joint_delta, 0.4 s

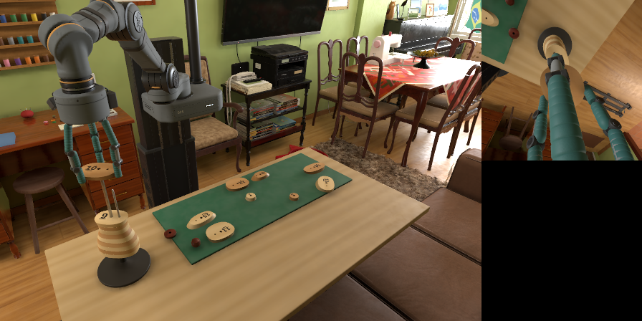R joints 38 5 39 62 -29 94 -146, 503 -404 1139, 0 -1 -100, 96 -28 0, 76. Torso joints 866. Base. Camera 1224 -502 1526, -71 51 -49, 58 81 -1

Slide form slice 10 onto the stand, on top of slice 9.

R497504502517511474510492 B500500500
